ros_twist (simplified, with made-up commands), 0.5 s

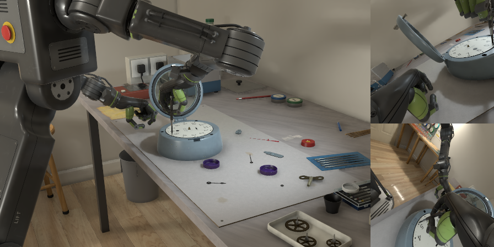R 366 -137 125, 1 10 -100, 5 99 10, 0, tips 17 35 107, 19 53 108, 7 45 63, -10 43 56, -22 41 51. L 449 45 26, 16 -34 -93, -83 47 -31, 3, tips 17 -34 107, 18 -60 107, 6 -43 74, -10 -40 66, -21 -39 59. Base. Camera -638 -989 554, 74 59 -33, 61 -79 -4

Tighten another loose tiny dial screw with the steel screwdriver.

right_twist: {linear: {x: 0.001, y: -0.001, z: 0.000}, angular: {x: -0.01, y: -0.01, z: -1.39}}
right_gripper: {position: 0.000}
right_thumb: {thumb_x: 0.000, thumb_y: 0.000, thumb_z: 0.000}
right_index: {index_x: 0.000, index_y: 0.000, index_z: 0.000}
right_middle: {middle_x: 0.000, middle_y: 0.000, middle_z: 0.000}
right_ring: {ring_x: 0.000, ring_y: 0.000, ring_z: 0.000}
right_little: {little_x: 0.000, little_y: 0.000, little_z: 0.000}
left_twist: {linear: {x: 0.000, y: 0.000, z: 0.000}, angular: {x: 0.00, y: 0.00, z: 0.00}}
left_gripper: {position: 0.003}
left_thumb: {thumb_x: 0.000, thumb_y: 0.000, thumb_z: 0.000}
left_index: {index_x: 0.000, index_y: 0.000, index_z: 0.000}
left_middle: {middle_x: 0.000, middle_y: 0.000, middle_z: 0.000}
left_ring: {ring_x: 0.000, ring_y: 0.000, ring_z: 0.000}
left_little: {little_x: 0.000, little_y: 0.000, little_z: 0.000}
cmd_vel: {linear: {x: 0.000, y: 0.000}, angular: {z: 0.000}}
